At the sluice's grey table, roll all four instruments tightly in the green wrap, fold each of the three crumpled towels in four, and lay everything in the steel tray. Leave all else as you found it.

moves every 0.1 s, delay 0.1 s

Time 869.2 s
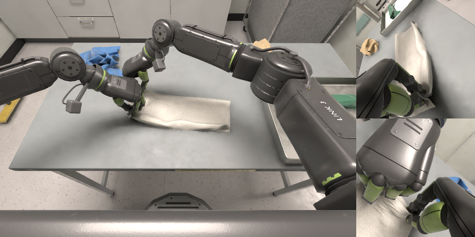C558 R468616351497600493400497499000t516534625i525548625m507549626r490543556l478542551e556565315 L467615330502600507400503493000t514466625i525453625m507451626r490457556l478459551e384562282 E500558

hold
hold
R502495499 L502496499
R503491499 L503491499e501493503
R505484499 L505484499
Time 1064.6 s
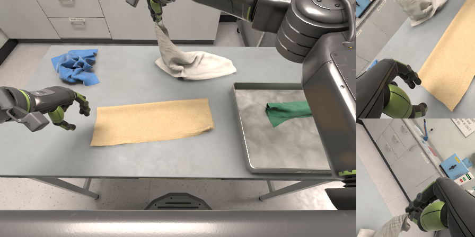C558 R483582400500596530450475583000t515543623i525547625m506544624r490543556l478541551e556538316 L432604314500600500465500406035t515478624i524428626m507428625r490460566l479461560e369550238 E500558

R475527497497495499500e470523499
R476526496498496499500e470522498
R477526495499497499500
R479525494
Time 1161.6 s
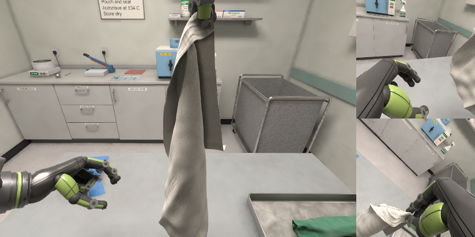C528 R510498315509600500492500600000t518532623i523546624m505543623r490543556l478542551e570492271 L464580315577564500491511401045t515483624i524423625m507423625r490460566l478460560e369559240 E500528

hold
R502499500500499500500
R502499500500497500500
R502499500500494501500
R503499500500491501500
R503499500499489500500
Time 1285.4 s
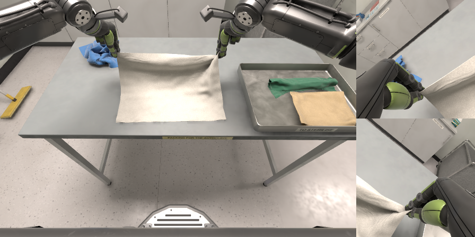C555 R541593383500600501500499600000t515545625i527551626m505550626r490543556l478542551e598546304 L446593385500600501499501400000t515456625i525450626m506453625r490457556l478458551e399545299 E500555

R501505487503492499500 L501505486503503500500
R501507484504489499500 L501507482504503500500
R502507482505487499500 L501507480505504500500
R502507480505487499500 L501506479505504500500
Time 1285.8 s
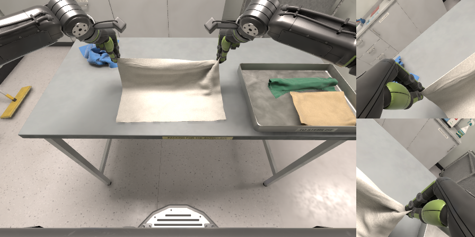C555 R541595378501600505487495599000t515546625i527550626m505550626r490543556l478542551e604548301 L447596379500600505495505400000t515456625i524450626m506453625r490457556l478458551e394547295 E500555

R501506480505488499500 L501506478504504500500e487501486
R501506480504488499500e516503487 L501507478504504500500
R501507479504488498500 L501506478504504501500
R501506481505488498500 L501506479505503501500
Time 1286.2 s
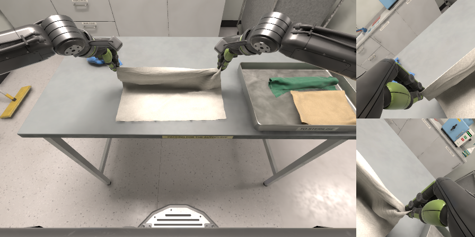C555 R541598370501599512469488594000t515546625i527550626m505550627r490543556l478542551e611550295 L447598371500599512489512401000t515456625i524450626m506453625r490457556l478458551e388547289 E500555

R502510480504488498500 L501509479505503500500
R502508481504488498500 L501509480504504500500
R501509481504489498500 L501509480504504501500
R501511482505489497500 L500510480504503501500
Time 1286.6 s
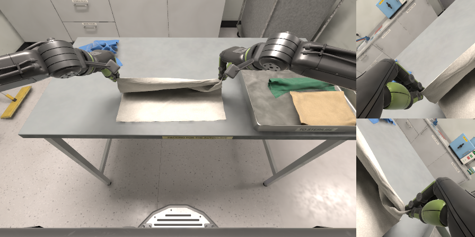C555 R542602363501598519454484587000t515546625i527550626m505550627r490543556l478542551e617552289 L448602363500598519485519403000t515456625i524450626m506453625r490457556l478458551e383551282 E500555

R502511483505488497500 L501511481505503501500
R502512483504488497500 L501512482505504501500
R502513484504488497500 L501513482504504501500
R502514484505488496500 L500514482504504501500
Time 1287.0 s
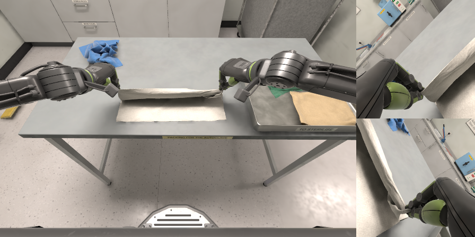C555 R542607355500596526437480575000t515546625i527550626m505551627r490543556l478542551e622555283 L448607355500596527478526406000t515456625i524450626m506453625r490457556l478458551e379555277 E500555

R502514485505488496500 L501514483505504501500
R502515485505488496500 L501514484505503501500
R502516486505488495500 L500515484505503501500
R502515486505488495500 L501515484505504501500
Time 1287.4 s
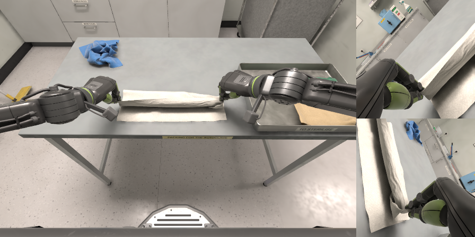C555 R542614349500594534423479560000t515546625i527551626m505551627r490543556l478542551e625557279 L449614348500594533473532409000t515456624i525450626m506453625r490457556l478458551e377559272 E500555

R502515487504489495500 L501514485505504501500
R502515488504490495500 L501513487504503501500
R502513490503492496500 L500512489504502501500
R502509493502494498500 L500509492503502501500
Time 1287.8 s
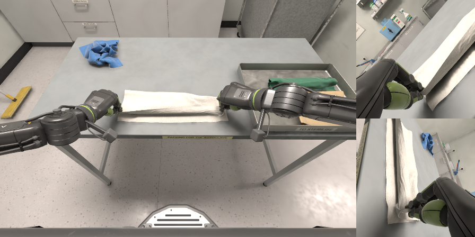C555 R543620344500591540413481545000t515546625i527551626m505551627r490543556l478542551e626559276 L449620342501592540467538413000t515456624i525450626m506453625r490457556l478458551e376562268 E500555

R501505496501497499500 L500505495
R501503498500499499500
L499500499
hold
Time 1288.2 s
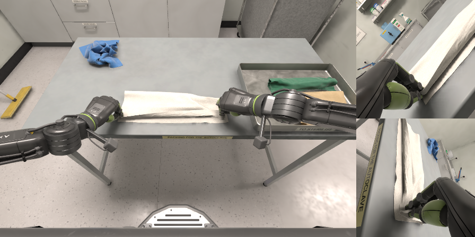C555 R543623342500591542410482539000t515546625i527551626m505551627r490543556l478542551e627559275 L449623340501591542465540415000t515456624i525450626m506453625r490457556l478458551e375564267 E500555

hold
hold
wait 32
Rt503526488i493486494m500488492r500500501l500500501
Rt501506496i497500499m501502496r500499502l500500503
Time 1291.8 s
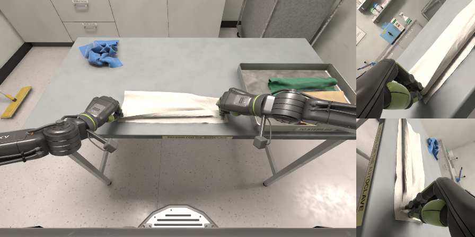C555 R543623342500591542410482539000t515546625i527551626m505550627r490543556l478542551e627559275 L449623340501591542465540415000t515456624i525450626m506453625r490457556l478458551e375564266 E500555

Rt500482500i499515500m502518499r500499505l501498506
Rt500472500i499520500m502520500r500498505l501498507
Rt500470500i499520499m502522501
Rt500484500i498512499m501511500r500500502l500499503
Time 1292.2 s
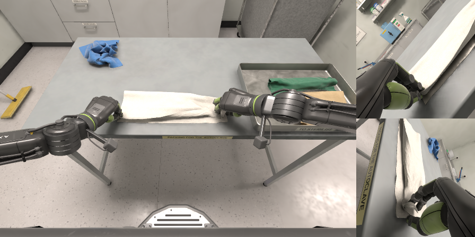C555 R543623342500591542410482539025t515528625i525568626m505567625r490541561l479540557e627559275 L449623340501591542465540415000t515456624i524450626m506453625r490457556l478458551e375564266 E500555

Rt500496500i499504499m501504500r500500502
Rt500501500r500500502
Ri500499500r500500502
Rr500500502
hold
R500498499r500499501
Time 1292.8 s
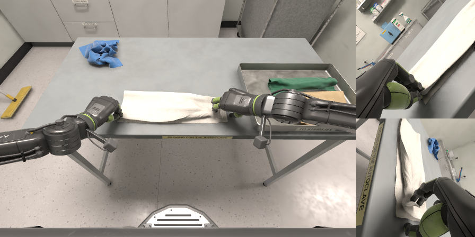C555 R543623342500591542410482539040t515519624i524574625m507574625r490541565l478539559e627559275 L449623340501591542465540415000t515456624i524450626m506453625r490457556l478458551e375564266 E500555

R500497499r500499501
R500497499
R500496499
R500494499e500494501
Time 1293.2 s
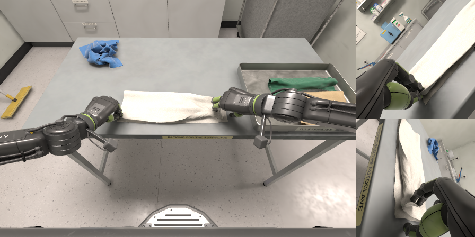C555 R543622342500591542410482539040t515519624i524574625m507574625r490540566l478539559e627559275 L449623340501591542465540415000t515456624i524450626m506453625r490457556l478458551e375564266 E500555

R500493499
R500491499
R501489499
R500485499
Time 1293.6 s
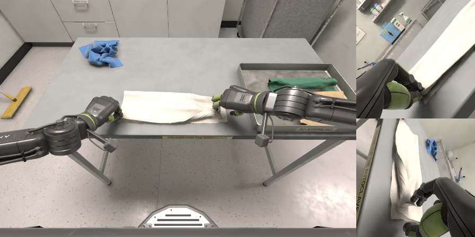C555 R543620342500591542410482539040t515519624i524574625m507574625r490540566l478539559e627557275 L449623340501591542465540415000t515456624i524450626m506453625r490457556l478458551e375564266 E500555

R500482499
R500480499
R500483499
R500491499
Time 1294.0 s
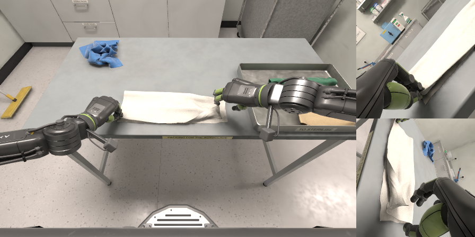C555 R543612342500591542410482539040t515519624i524574625m507574625r490540566l478539559e628553274 L449623340501591542465540415000t515456624i524450626m506453625r490457556l478458551e375564266 E500555

hold
hold
R500498499499501500500
R501497500498503501500
R502495500496505502500
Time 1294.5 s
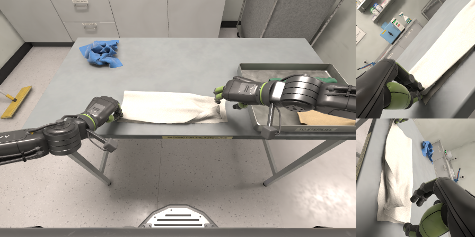C555 R543611342501591541410483540040t515519624i524574625m507574625r490540566l478539559e628552274 L449623340501591542465540415000t515456624i524450626m506453625r490457556l478458551e375564266 E500555

R503494501494507502500
R503491501493509502500
R503490501491511502500
R504490501491511502500
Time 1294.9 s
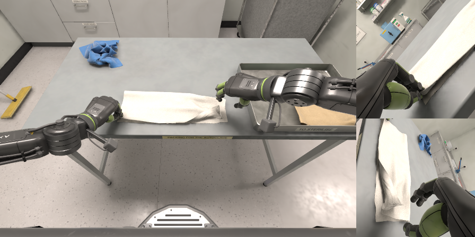C555 R544609342502594534415484550040t515519624i524574625m507574625r490540566l478539559e627551275 L449623340501591542465540415000t515456624i524450626m506453625r490457556l478458551e375564266 E500555

R504491502491511503500
R504491502491512503500
R504490502491512503500
R505490502491511503500
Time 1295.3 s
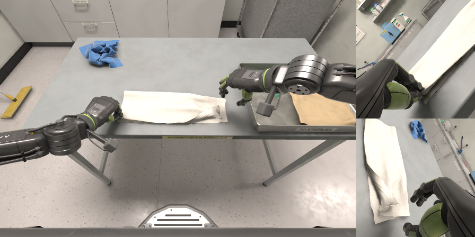C555 R546606343503598519426489566040t515519624i524574625m507574625r490540566l478539559e626549277 L449623340501591542465540415000t515456624i524450626m506453625r490457556l478458551e375564266 E500555

R504491501491510503500e497491504
R503492501492509502500
R503492501493509501500
R503495500495506501500
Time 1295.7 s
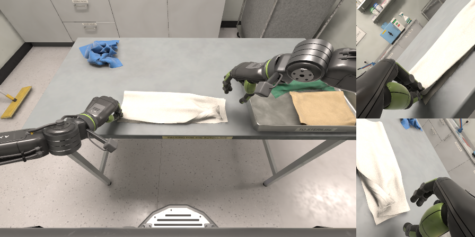C555 R548602343501600506438496578040t515519624i524574625m507574625r490540566l478539559e625546278 L449623340501591542465540415000t515456624i524450626m506453625r490457556l478458551e375564266 E500555

R502497500497504501500
hold
R500498499
hold
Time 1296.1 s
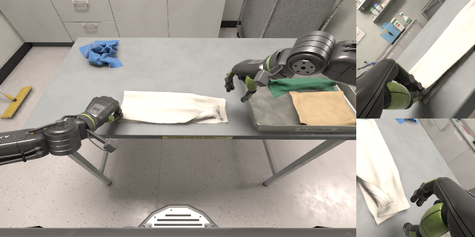C555 R549601344500600500444500583040t515519624i524574625m507574625r490540566l478539559e625545279 L449623340501591542465540415000t515456624i524450626m506453625r490457556l478458551e375564266 E500555

hold
R500499500499501500500
R499500501498504500500
R498500501497508500500
R497501501496511500500
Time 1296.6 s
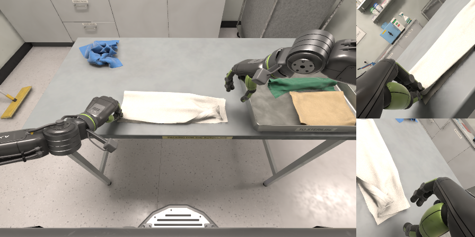C555 R548601344500600499446501584040t515519624i524574625m507574625r490540566l478539559e624545280 L449623340501591542465540415000t515456624i524450626m506453625r490457556l478458551e375564266 E500555

R496501502495513500500
R496502503495514500500
R496502503494516501500
R496503503494516501500
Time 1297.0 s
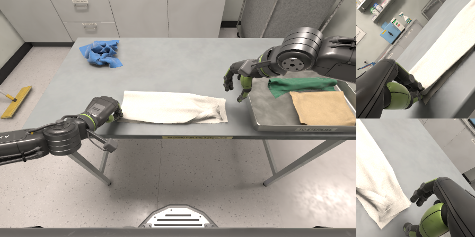C555 R547602345499600492462507592040t515519624i524574625m507574625r490540566l478539559e621545284 L449623340501591542465540415000t515456624i524450626m506453625r490457556l478458551e375564266 E500555

R496503503494516500500
R497502503494516500500
R497502503493516500500e489494512
R496502503493516500500
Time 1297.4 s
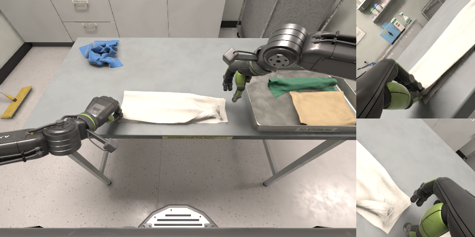C555 R545603346495598483486516598040t515519624i524574625m507574625r490540566l478539559e617544289 L449623340501591542465540415000t515456624i524450626m506453625r490457556l478458551e375564266 E500555

R496502503494516500500
R497502503494516500500
R497502503494516500500
R496502503494516500500
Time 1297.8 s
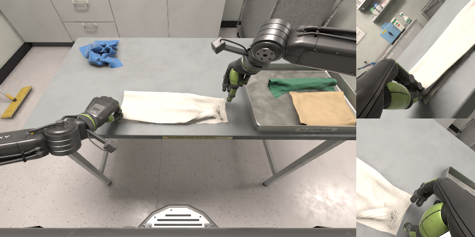C555 R544605348490596475510526596040t515519624i524574625m507574625r490540566l478539559e612543295 L449623340501591542465540415000t515456624i524450626m506453625r490457556l478458551e375564266 E500555

R497503503494516500500
R497503502494516500500
R497503502494516500500
R497503502494515501500
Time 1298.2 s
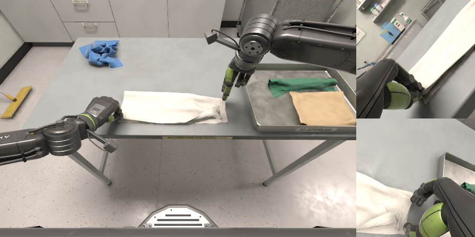C555 R542606349484594469533534588040t515519624i524574625m507574625r490540566l478539559e606543299 L449623340501591542465540415000t515456624i524450626m506453625r490457556l478458551e375564266 E500555

R498504501495513501500e490499507
R497505500496510500500
R497507499497507500500
R497510496498504500500
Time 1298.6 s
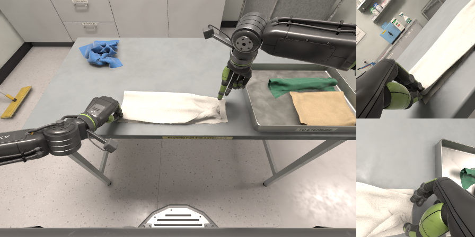C555 R540608350477591466550541576040t515519624i524574625m507574625r490540566l478539559e602543302 L449623340501591542465540415000t515456624i524450626m506453625r490457556l478458551e375564266 E500555

R498511496
R498511495
R498510495
R499508496
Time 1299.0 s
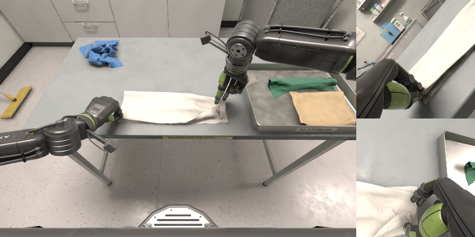C555 R539613348475591465552542574040t515519624i524574625m507574625r490540566l478539559e601546303 L449623340501591542465540415000t515456624i524450626m506453625r490457556l478458551e375564266 E500555

R499506497
R499504498
hold
hold
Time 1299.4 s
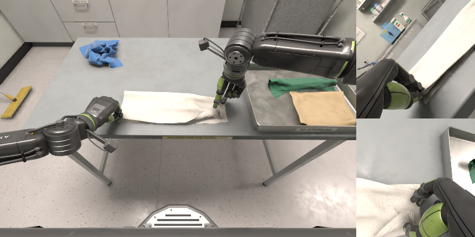C555 R538616347475591465552542574040t515519624i524574625m507574625r490540566l478539559e601547303 L449623340501591542465540415000t515456624i524450626m506453625r490457556l478458551e375564266 E500555

hold
R500502498
R499506496
R499507496
R499505497
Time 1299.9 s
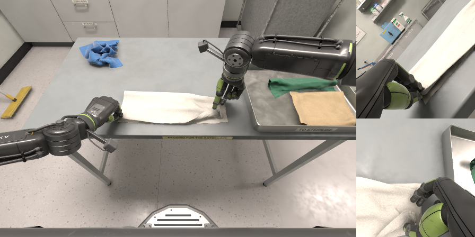C555 R538618347475591465552542574040t515519624i524574625m507574625r490540566l478539559e601548304 L449623340501591542465540415000t515456624i524450626m506453625r490457556l478458551e375564266 E500555

hold
hold
R500500499
hold
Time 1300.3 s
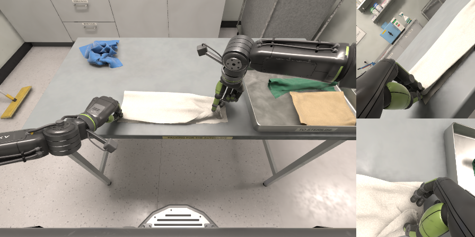C555 R537619346475591465552542574040t515519624i524574625m507574625r490540566l478539559e601549304 L449623340501591542465540415000t515456624i524450626m506453625r490457556l478458551e375564266 E500555

hold
hold
Rt500505500i500495500m500495500
R500500498
Ri500495500m500495500
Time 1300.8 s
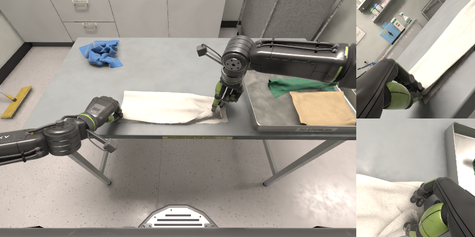C555 R537620346475591465552542574036t515521624i524572625m507572625r490540566l478539559e600549304 L449623340501591542465540415000t515456624i524450626m506453625r490457556l478458551e375564266 E500555

R501500499t500504500i500495500m500495500
Rt500504500i500495500m500495500
Rt500504500i500495500m500495500
Rt500504500i500495500m500495500
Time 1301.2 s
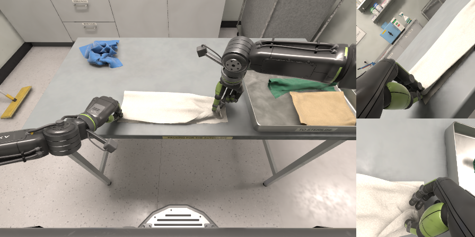C555 R537620346475591465552542574025t515526624i524566626m506566625r490540566l478539559e601549304 L449623340501591542465540415000t515456624i524450626m506453625r490457556l478458551e375564266 E500555

Rt500504500i500495500m500495500
Rt500505500i500494500m500495500
Rt500504500i500494500m500494500
Rt500505500i500494500m500494500
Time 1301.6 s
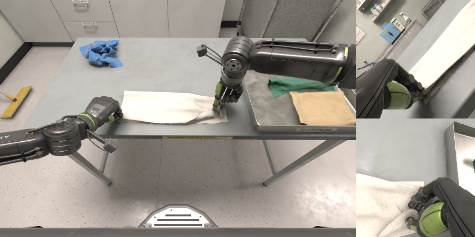C555 R537620346475591465552542574013t515531624i524559626m506560626r490540566l478539559e601549304 L449623340501591542465540415000t515456624i524450626m506453625r490457556l478458551e375564266 E500555

Rt500505500i500494500m500494500
Rt500505500i500494500m500494500
Rt500505500i500494500m500494500
Rt500505500i500493499m500494500
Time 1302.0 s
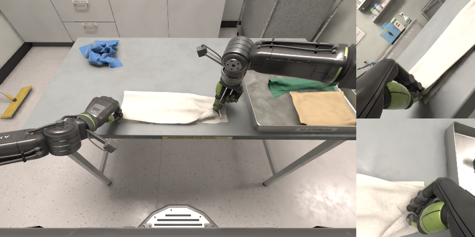C555 R537620346475591465552542574001t516537625i524552626m507552626r490540566l478539559e601549304 L449623340501591542465540415000t515456624i524450626m506453625r490457556l478458551e375564266 E500555

Rt499505500
Rt500507500m500496499
Rt500508499
Rt501514495i498496499m499492496r500500499
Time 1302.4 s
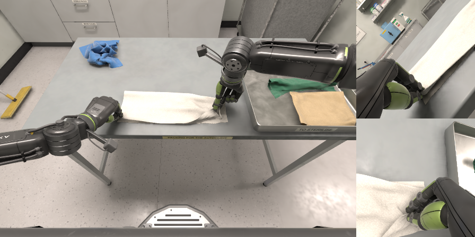C555 R537620346475591465552542574000t515538626i525548625m507550627r490540566l478539559e601549304 L449623340501591542465540415000t515456624i524450626m506453625r490457556l478458551e375564266 E500555

Rt502524489i496490496m498487492r500500497l501500498
R501497499501499499500t504532484i495487494m497483489 L500497501
R501494500502498499500r500500497l501501497 L500494503499499500500
R502490500503496499500t504526487r500500497 L500488507497497499500
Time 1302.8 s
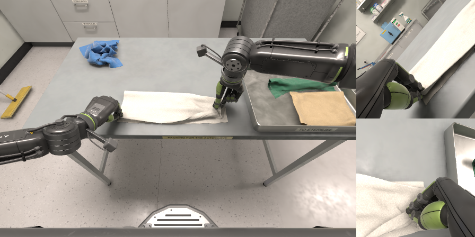C555 R537619346477591466552541575000t515546623i524548625m504548626r490540563l479539557e601549304 L449623340501591542466539415000t515456624i524450626m506453625r490457556l478458551e375564266 E500555

R503487501504494498500t503524488i495486494m499486492r500500497l501500498 L501484510495496499500
R504483503505492497500r500500497l500500498 L501481513494496499500
R505481504506490496500r500500497l500500498e503487497 L501478515493495498500
R505481506506490496500i492487494l500500498e502487497 L501478517493495498500e507487516
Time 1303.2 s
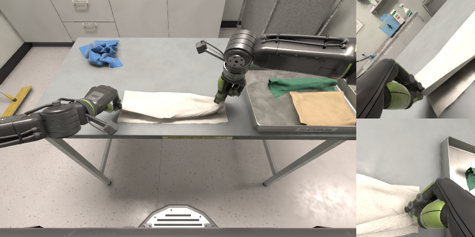C555 R539614347483594470545535582000t518548623i527548625m506546625r490540560l479540555e602546303 L449616345500594534471533410000t515456624i524450626m506453625r490457556l478458551e376561270 E500555

R504481509506490497500r500501498l500501498e501490498 L501478518493495499500e507485517
R503481513506490498500r500501498l500501498e500491499 L501479519494495499500e508487518
R502482517507491498500 L501481520494495499500
R502483519507492498500r499501499l500501499 L500482521494495499500
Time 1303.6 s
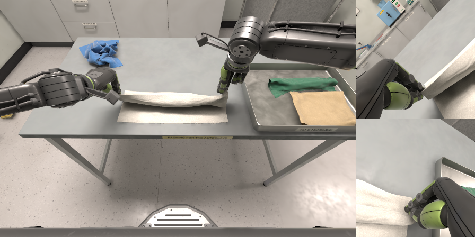C555 R540606353491597477533525591000t518548623i527549625m506546625r490541557l479541552e602541302 L449607353500597525479524405000t515456624i525450626m506453625r490457556l478458551e379555276 E500555

R502483520506491498500l500501499 L501481522494495499500
R502485520506491498500r499501499 L501483522494495499500
R502486521506492499500r500502499 L501485523494495499500
R502487522506492499500 L501485524494495500500
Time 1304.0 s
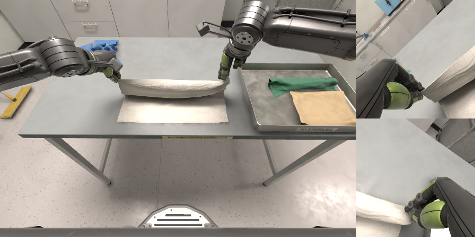C555 R541599362497599485522516596000t518548623i527549625m506546625r490542556l478542551e602539302 L449600363500599515487515402000t515456624i525450626m506453625r490457556l478458551e384551284 E500555

R502488522507492499500 L501486524495495500500
R502489522507492499500 L500488524495495500500
R503490521506492499500 L500489524495496500500e518491518
R503492520505493500500 L500490522495496500500e518492517
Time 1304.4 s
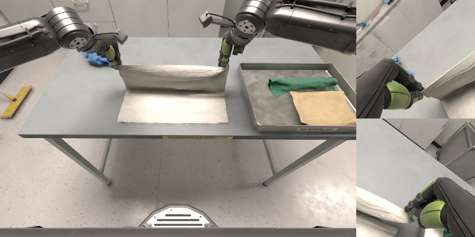C555 R542595373499600494510506599000t518548622i527549625m506545625r490543556l478542551e600538302 L449595373500600506494506400000t515456624i525450626m506453625r490457556l478458551e391548292 E500555

R502493518505494500500 L501492519496496500500e517495515
R501495512504496500500 L501495513497497500500e513498511
R501497507503497500500 L500496507e508497506
R501497503 L500497503
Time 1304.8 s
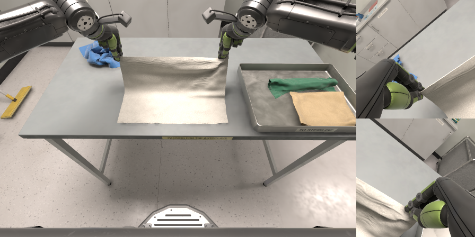C555 R542593380500600499502501600000t518550622i527549625m506543623r490543556l478542551e599539303 L450593381500600500499500400000t515456624i525450626m506453625r490457556l478458551e398546298 E500555

L499498500
hold
hold
hold
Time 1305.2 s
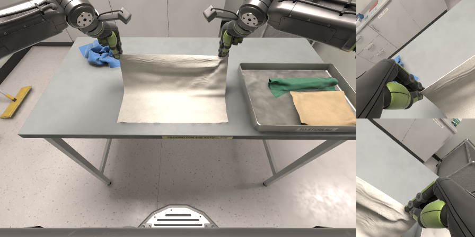C555 R542592381500600500501500600000t518550622i527549625m506543623r490543556l478542551e599539303 L449592381500600501499501400000t515456624i525450626m506453625r490457556l478458551e398544299 E500555

hold
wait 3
R500500496501499500500 L499501497
R500501493502499500500 L500502494502501500500
R500502489503498500500e508500495 L500503489504502500500
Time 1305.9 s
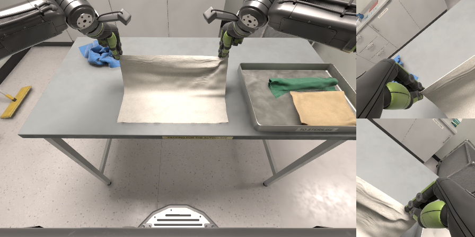C555 R542593380500600501500499600000t518550622i527549625m506542623r490543556l478542551e600539303 L449593381500600501499501400000t515456624i525450626m506453625r490457556l478458551e398544298 E500555

R500504485505496499500e512501492 L500505485505504500500
R501505481506495499500e513502491 L500506482506505500500
R501507478506495499500 L500508480506505501500
R501507478507496500500 L500507479507504501500
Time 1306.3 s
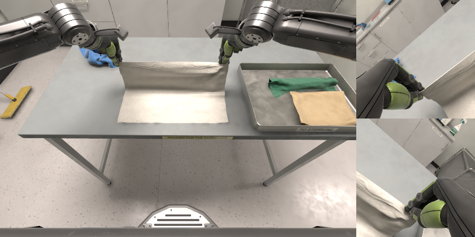C555 R542595374500600509494491599000t518550622i527549625m506542623r490543556l478542551e605540299 L449596375500600509493509401000t515456624i525450626m506453625r490457556l478458551e393546294 E500555

R501509478506496499500 L500508478506504500500
R501509478506496499500 L500508478506504500500
R501510478506496499500 L500509479506504501500
R501511479505496499500 L500509479506504501500
